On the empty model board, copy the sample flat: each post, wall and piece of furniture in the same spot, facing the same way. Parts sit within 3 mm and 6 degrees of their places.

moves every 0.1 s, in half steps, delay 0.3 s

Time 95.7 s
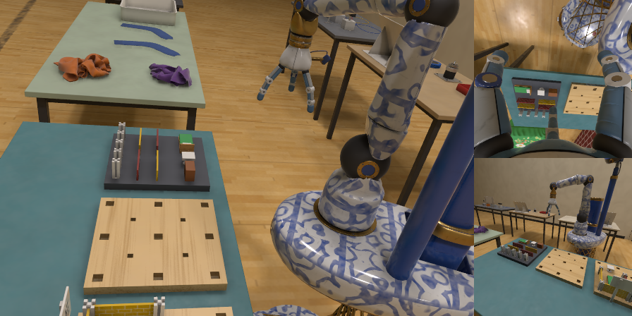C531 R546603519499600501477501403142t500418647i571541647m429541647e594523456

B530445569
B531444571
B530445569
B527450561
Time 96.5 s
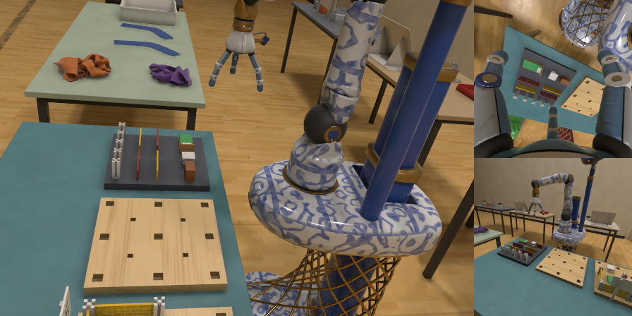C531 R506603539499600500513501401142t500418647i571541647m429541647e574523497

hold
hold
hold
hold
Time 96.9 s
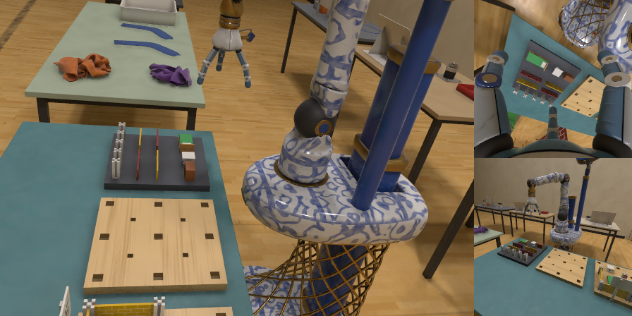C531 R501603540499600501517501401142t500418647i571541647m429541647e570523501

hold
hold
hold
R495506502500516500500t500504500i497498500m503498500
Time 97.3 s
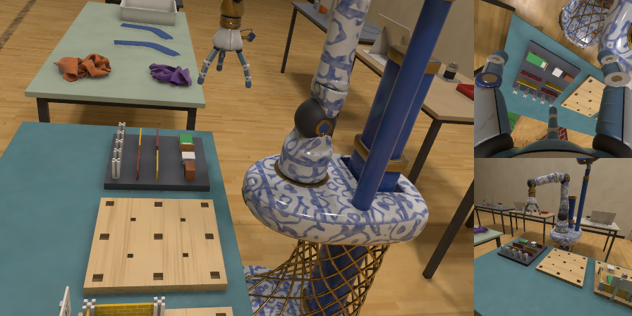C531 R501603540499600501517501401142t500418647i571541647m429541647e570523501

R488516501500532500500t500509500i492495500m508495500
R480528504500538500500t500512500i490494500m510494500
R475536506500538500500t500510500i491495500m509495500
R471542506500538500500t500507500i491495500m509495500
R469542505500538500500t500505500i491495500m509495500
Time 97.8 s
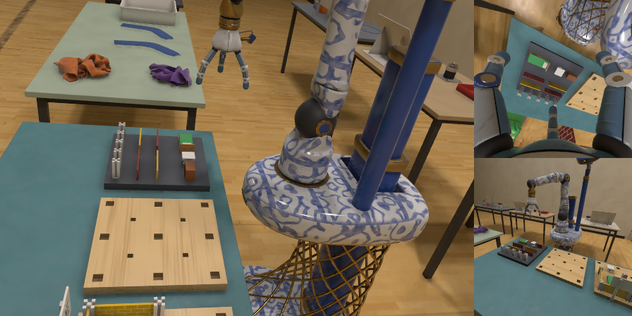C531 R500606540499600500503500400134t500425647i565537647m435537647e566523499

R471542506500538500500t500505500i491495500m509495500
R472542509502538501500t500506500i491495500m509495500
R470542508502540501500t500507500i497498500m503498500
R471540506502540501500t500508500i497498500m503498500
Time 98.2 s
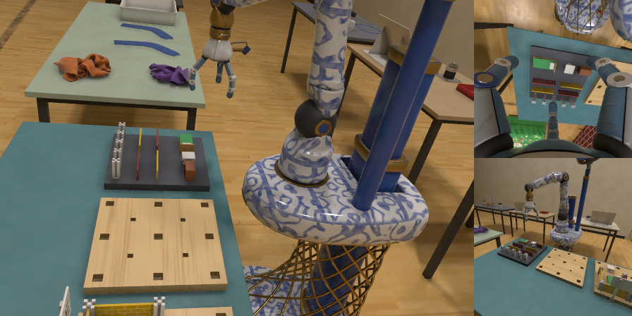C531 R494613541500600500478500402113t500434647i555532647m445532647e556523497

R471542506499538502500t500508500i497498500m503498500
R471542506499538502500t500502500i492495499m508495499
R471542506501538503500t500498500i499500500m501500500
R473542505502538501500t500502500i500501500m500500499
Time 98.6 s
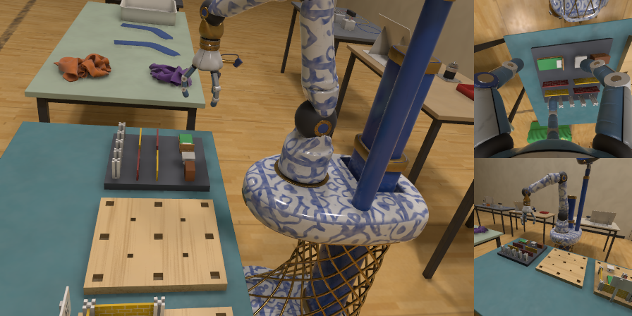C531 R487623543500600501448501414095t500444647i548527647m452527647e540527494

R478544505502538501500i496498500m504498500
R478546505500538500500t500512499i484491498m516491498
R480548504499538502500t500500499i500499500m500500501e449526491
R482548505501538503500t500499499i506503500m494503500e451528491
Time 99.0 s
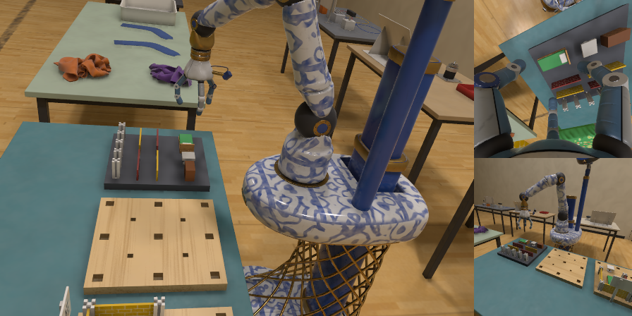C531 R481632544500600501427500432089t500446647i545526647m455526646e529531493

R485548504502538501500t500496500e458526496
R488550501500538500500e461526499
R493550501500538500500e463526498
R496548500502536501500e468526498
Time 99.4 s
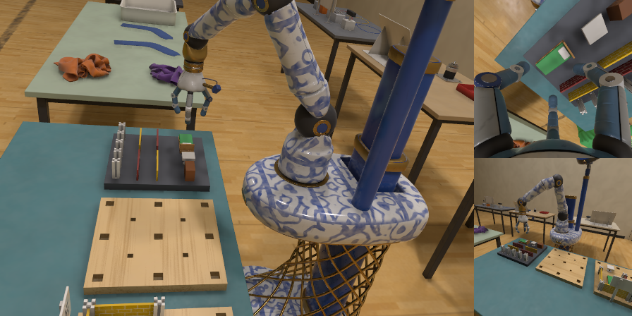C531 R477642545500600501411500455083t500449646i542524647m458524647e519537492

R499538502501526503500e476520500
R500528500499514502500e484512501
R502516501
R500508500
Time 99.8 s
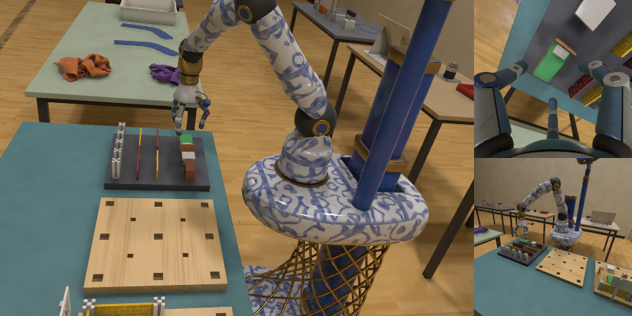C531 R475653545500600501402500480088t500448646i545526646m455526646e512542491

hold
hold
hold
R496508498t500506500i495497500m505497500
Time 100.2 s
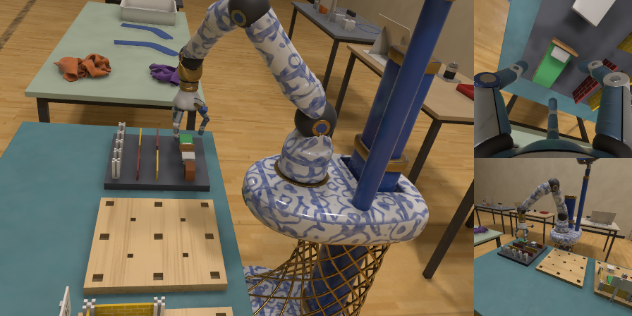C531 R475656545499600500401499484088t500448646i545526646m455526646e510543492

R495518497500498500500t500511500i490495500m510495500
R496528498t500512500i489494500m511494500
R500532500t500512500i490494500m510494500
R500530500t500502500i497498500m503498500
R500524500t500506499i492496499m508496499
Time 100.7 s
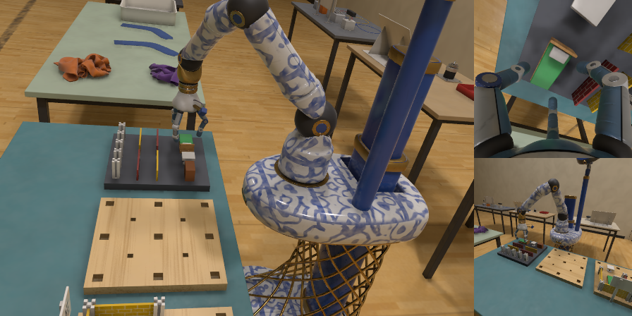C531 R475658545499600500402499483074t500456646i539523647m461523646e508545493

R500514500t500501500i497498500m503498500
R500508500t500504499i497498499
Rt500507499i495495499m504496499
R500502500t500510497i492493497m508493497
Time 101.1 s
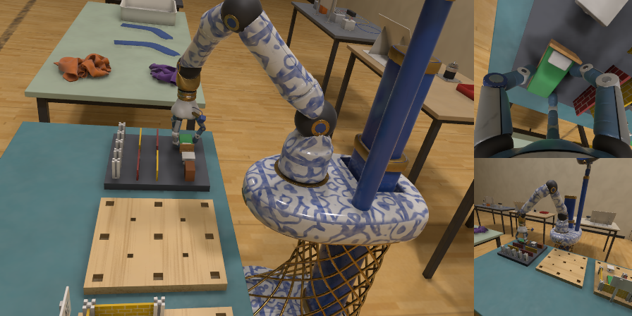C531 R475664545500600500402500483058t500462646i531519646m469519646e506547494

Rt500510498
hold
Rt500509498i497493499m503493499
hold
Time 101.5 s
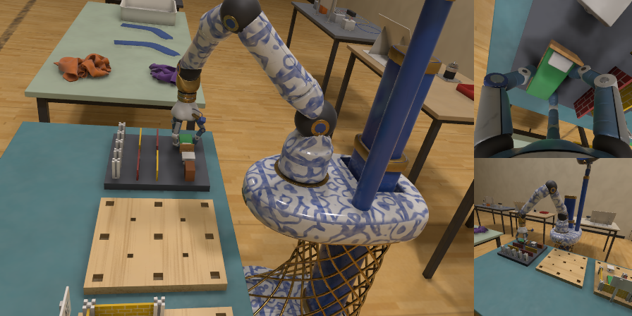C531 R475665545499600500402499483053t500463646i528518646m472518645e506547494

hold
R500494500i498492499m502492499
R500486500500502500500
R499472497500508500500
R499462493500516500500
R496456476500526500500i499493499m501493499
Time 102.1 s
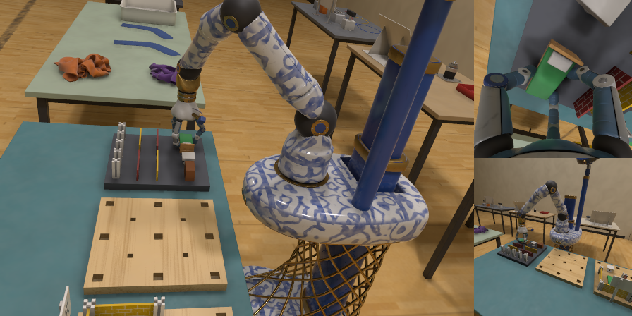C531 R475664545499600500402500483052t500462646i527517646m473517646e506547494

R490456456500536500500
R486460431501538498500e523486436
R484466415501538498500i500492499m500493499e527490429
R482476401500540500500e529492428
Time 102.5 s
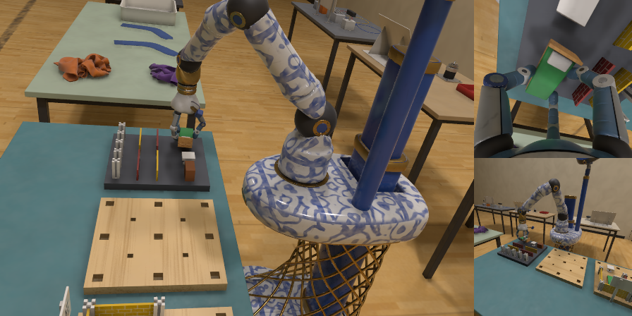C531 R474655540499600500400499501052t500461646i527517646m473517646e511543488

R479482393500540500500
R479486389500538500500
R479490389500538500500
R479492389498540499500
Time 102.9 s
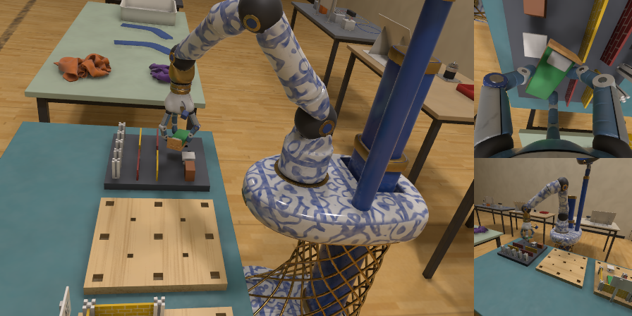C531 R470649520499600501404499529052t500461647i527516646m473517646e517541472

R479492389498540499500e523516431
R479492389498538499500e525520432
R480490387500538500500e525522437
R479492389500540500500e524522443
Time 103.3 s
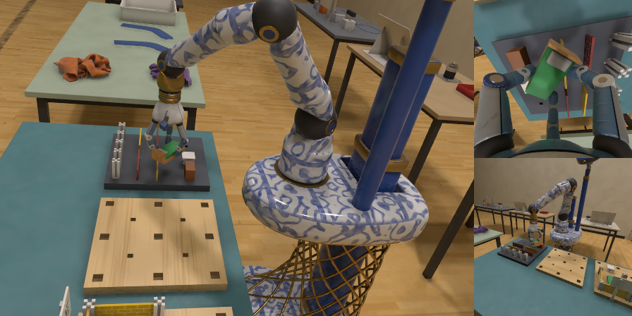C531 R466648496500600501417500555052t500461647i527516646m473516646e523542458

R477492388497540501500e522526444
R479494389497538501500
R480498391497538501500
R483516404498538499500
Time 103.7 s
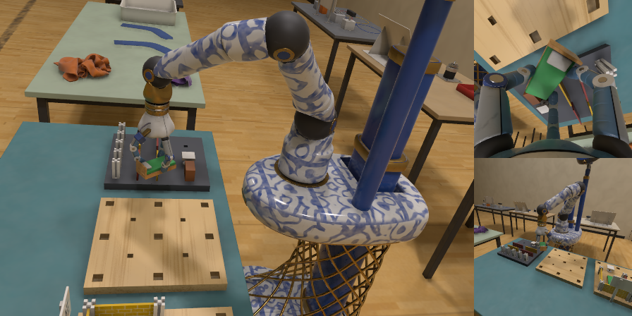C531 R461646473500600501435500576052t500461647i527516646m473516646e528548445

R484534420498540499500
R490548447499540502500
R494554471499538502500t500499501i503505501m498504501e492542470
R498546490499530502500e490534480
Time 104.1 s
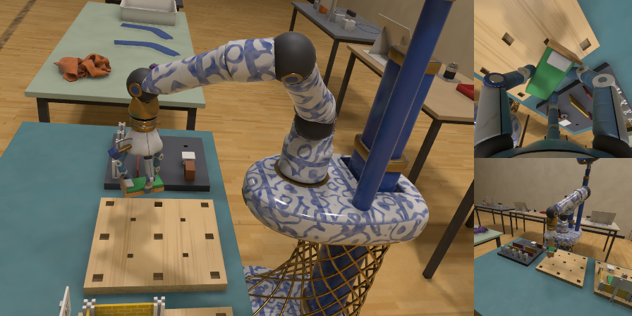C531 R458649452501600500459500591047t500466646i527513645m472513645e530556435

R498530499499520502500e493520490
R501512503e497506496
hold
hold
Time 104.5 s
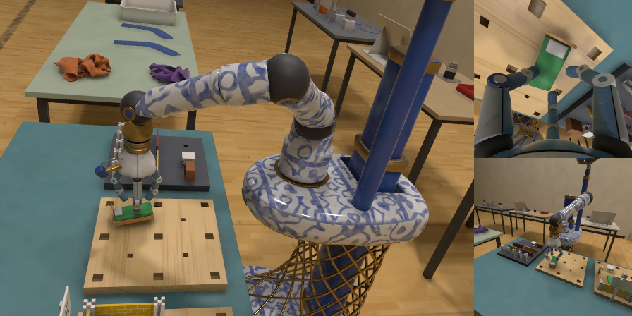C531 R457658448500600500480500598052t500466646i530517646m471517646e529562431

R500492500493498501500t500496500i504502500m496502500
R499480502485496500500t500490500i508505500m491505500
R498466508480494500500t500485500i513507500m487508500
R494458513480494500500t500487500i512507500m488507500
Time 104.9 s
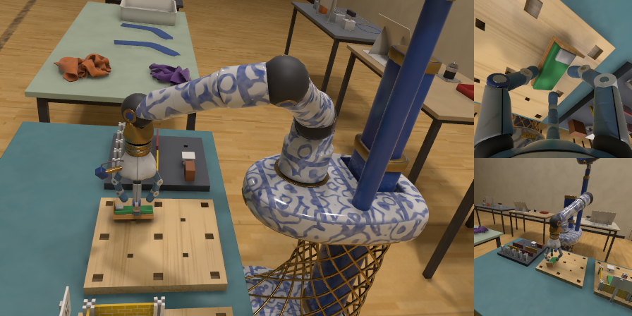C531 R457658448500600498481502598055t500465646i531518646m470517646e528562431

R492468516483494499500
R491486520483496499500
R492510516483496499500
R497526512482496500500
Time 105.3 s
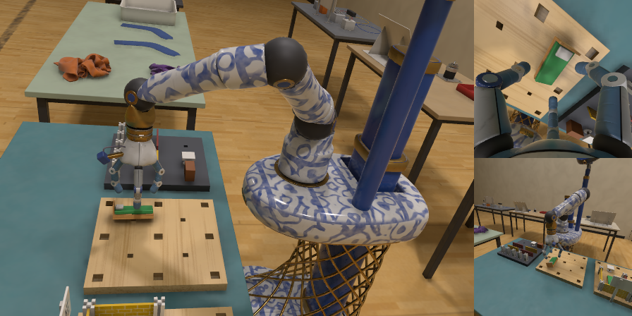C531 R456651450501599485477515596085t500449647i544525646m457525646e526555439

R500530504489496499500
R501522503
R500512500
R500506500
